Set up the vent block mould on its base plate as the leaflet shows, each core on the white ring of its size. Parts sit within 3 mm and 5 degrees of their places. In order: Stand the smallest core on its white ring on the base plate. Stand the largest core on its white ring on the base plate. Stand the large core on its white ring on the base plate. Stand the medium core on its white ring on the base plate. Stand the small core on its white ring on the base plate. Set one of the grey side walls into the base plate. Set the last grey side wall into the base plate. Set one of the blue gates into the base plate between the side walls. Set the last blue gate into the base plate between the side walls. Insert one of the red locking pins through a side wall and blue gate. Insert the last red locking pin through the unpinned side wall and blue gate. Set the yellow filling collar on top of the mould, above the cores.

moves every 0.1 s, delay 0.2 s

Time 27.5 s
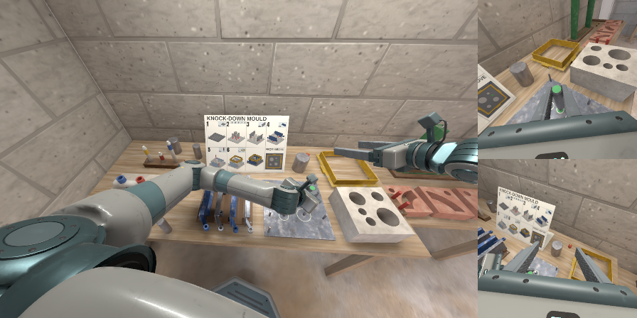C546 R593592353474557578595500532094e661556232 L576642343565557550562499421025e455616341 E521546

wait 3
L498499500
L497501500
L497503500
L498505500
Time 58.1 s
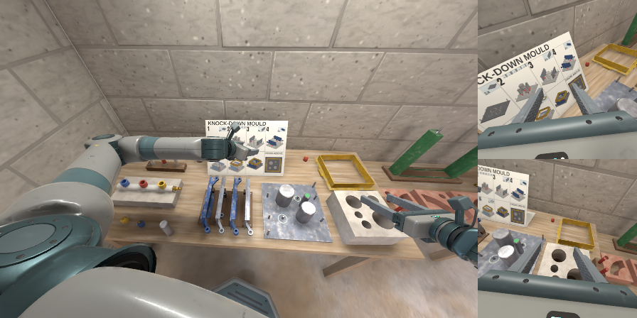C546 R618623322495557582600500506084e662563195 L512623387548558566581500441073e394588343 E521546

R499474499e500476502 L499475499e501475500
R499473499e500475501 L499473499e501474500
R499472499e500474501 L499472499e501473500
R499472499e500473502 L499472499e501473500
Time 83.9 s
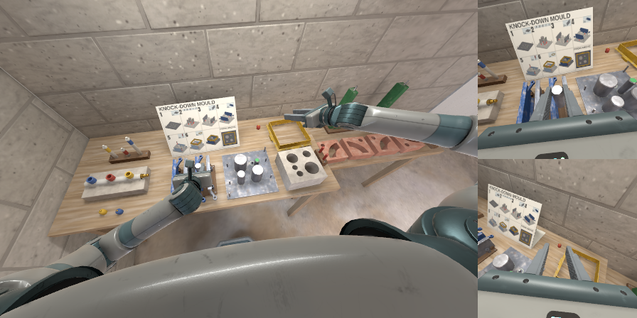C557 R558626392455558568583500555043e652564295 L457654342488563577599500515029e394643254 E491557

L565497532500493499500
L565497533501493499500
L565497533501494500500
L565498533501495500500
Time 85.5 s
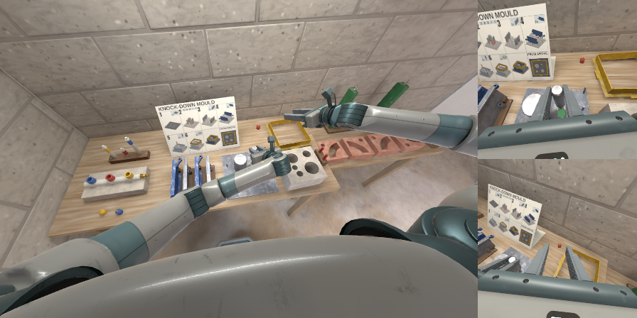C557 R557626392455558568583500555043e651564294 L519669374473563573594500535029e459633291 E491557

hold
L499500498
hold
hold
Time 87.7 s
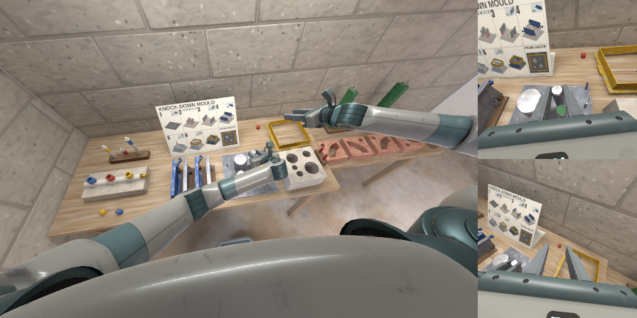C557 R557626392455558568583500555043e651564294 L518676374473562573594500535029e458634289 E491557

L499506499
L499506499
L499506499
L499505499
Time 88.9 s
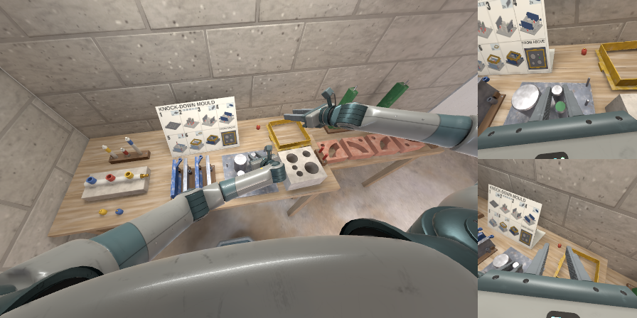C557 R557626392455557568583500555043e651564295 L518682374473562573594500535029e459634290 E491557

hold
hold
hold
L499499499500500500513
hold
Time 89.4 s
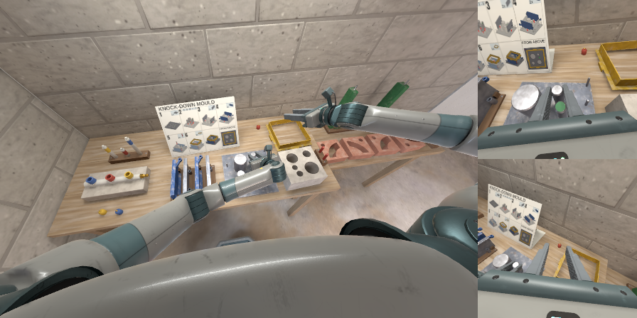C557 R557626392455557568583500555043e651564294 L518681374473563573594500535029e459634288 E491557

hold
hold
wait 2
L499494498
L499485498
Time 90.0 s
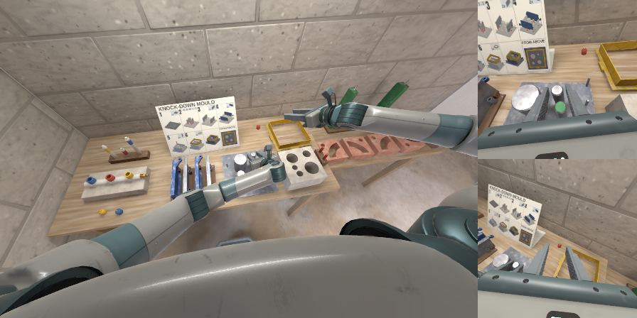C557 R557626392455557568583500555043e651564295 L518682374473563573594501535042e459634289 E491557

L499471499501501500500
L499455499501503500500
L497441500501506500500
L494431500501509500500
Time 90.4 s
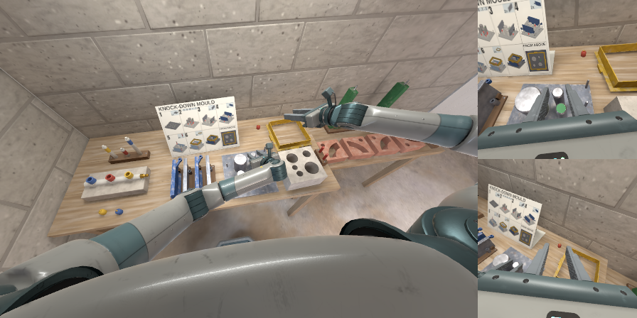C557 R557626392455557568583500555043e651564295 L518678374473563573594500534042e458634289 E491557

L489426500501512500500
L484426500501514500500
R495501497 L477428500501515500500
R486505494501498501500 L469431500502516501500
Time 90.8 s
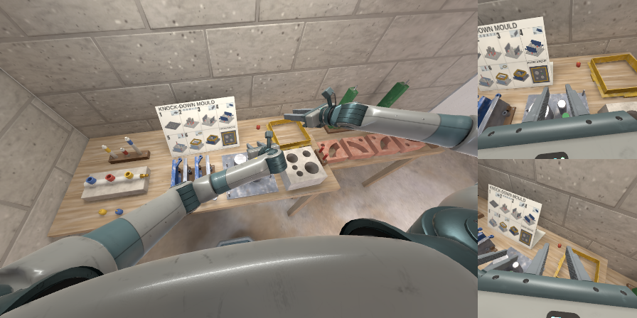C557 R557626392455557568583500555043e651564295 L516656374481562576597500524042e452631294 E491557

R473512488502497503500 L460438500502517501500
R458520482503495505500 L451445500502518501500
R446526477504495506500 L443455500502519500500
R439528473505496506500 L436464500502520500500
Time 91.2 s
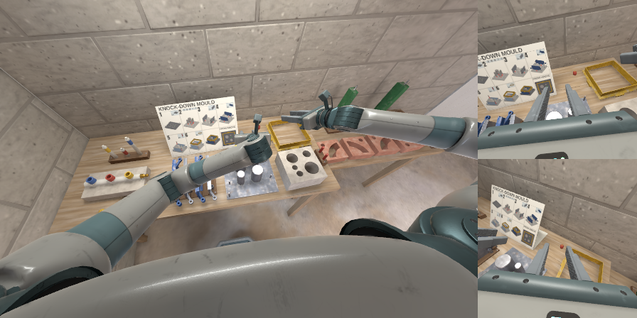C557 R553628390452556568582501557043e650565295 L507635374495561579600500507042e437626301 E491557

R437529471506498506500 L432474499502520500500e403481483
R436528469506500506500 L429483498502520500500e400479472
R437527468507503505500 L429490497501519499500
R438526467507505505500 L428495497501519499500
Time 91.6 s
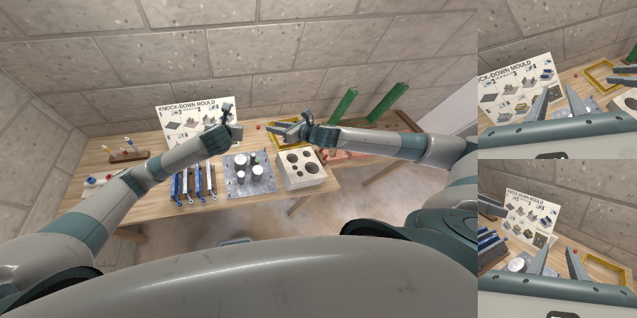C557 R535637383446550568580503561043e645579299 L488625375512559580599500485042e410621301 E491557

R438524466506507504500 L427497498501518499500
R439523465506509504500 L427498498501517499500
R439521464505511502500 L426499498501516499500e421456445
R440520463503513501500 L427501497501514499500
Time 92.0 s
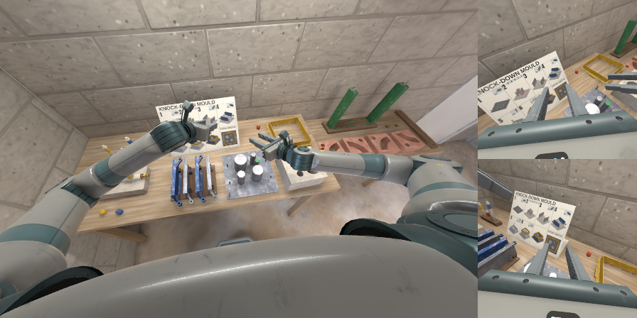C557 R516646373448542574582503557043e634600300 L466624375528559576594500466042e379612289 E491557

R440519463502514500500 L431502497502512499500
R441519462500514499500 L441504498501509499500
R441518462497515498500 L456504499501507499500
R441517461495515497500 L474504499
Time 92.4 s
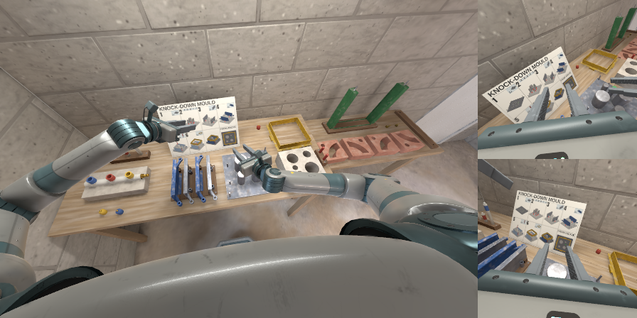C557 R497653362457539582589502545043e614623299 L444625374540558572588500452042e356599273 E491557

R441516461492516497500
R441515460489516496500 L497501499
R445515463488515495500
R452517469488512495500
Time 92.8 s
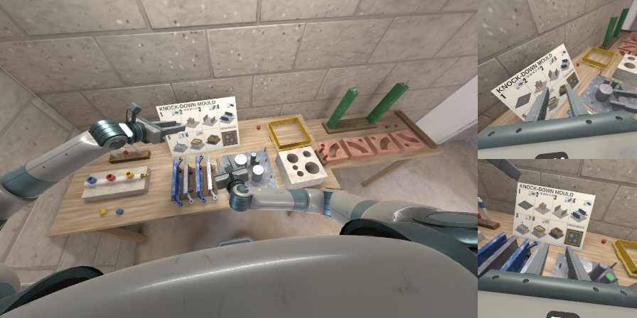C557 R481658352470543585595502532043e585641293 L436626374543557570585499448042e349591265 E491557

R464522480490509496500
R478527492
R490528501
R497521504
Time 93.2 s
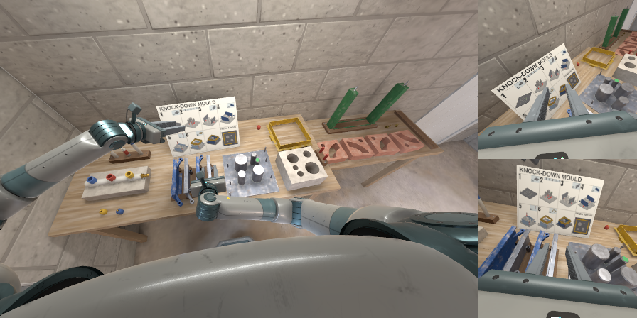C557 R464665342486556582599499517043e558648287 L435626374543557570585499448042e349591265 E491557

L502499499
hold
hold
hold
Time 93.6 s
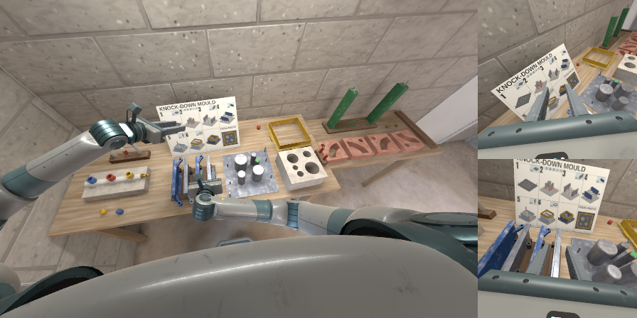C557 R462671343487557581599499516043e554648285 L435626374543557570585499448042e349591265 E491557

hold
hold
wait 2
R502499499 L503499499
R502499500 L504499499
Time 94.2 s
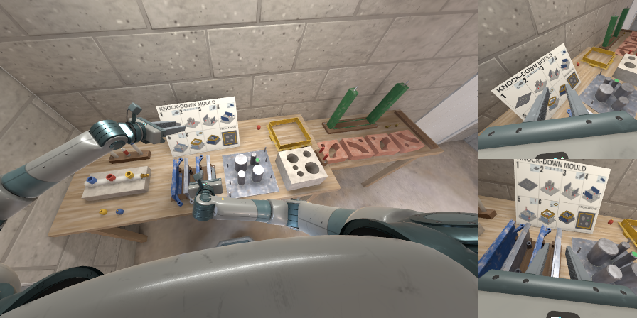C557 R462671343487557581599499516043e554648285 L435626374543557570585499448042e349591265 E491557

hold
hold
hold
hold
R501505503
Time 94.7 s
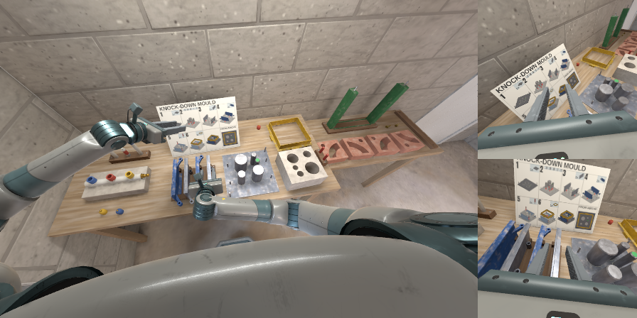C557 R462671343487557581599499516043e555648285 L436626374543557570585499448042e349591265 E491557

R501512508499500501500
R500519514
R499523517
R499522516
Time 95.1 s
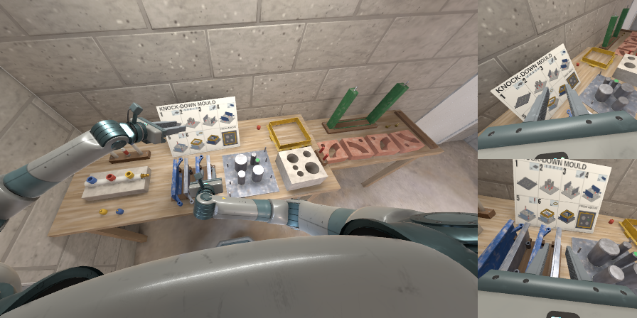C557 R462673344487557581599500516043e555648286 L436626374543557570585499448042e349591265 E491557

R499519512
R500512508
R500507504
hold
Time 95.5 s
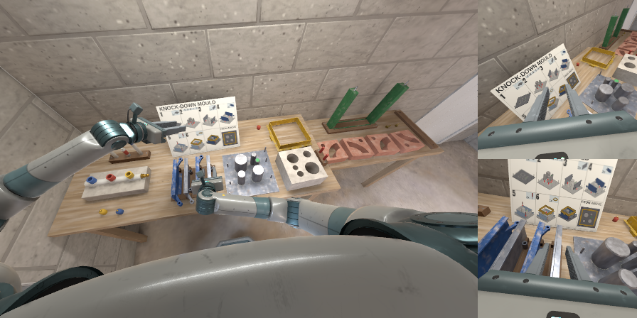C557 R462680349487558581599500516043e555648287 L436626374543557570585499448042e349591265 E491557

hold
hold
R501499499500499500460
R501499499500499500460
